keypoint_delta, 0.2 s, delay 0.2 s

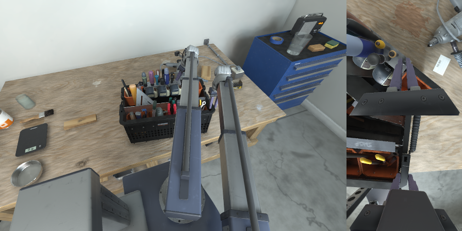R 237 695 626, 0 100 0, 99 0 16, 21. L 32 677 868, -30 92 23, 60 0 80, 9. Camera 934, 0 78 62, 100 0 0

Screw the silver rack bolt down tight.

R500500500506500500497500499 L484500487548499519520499535
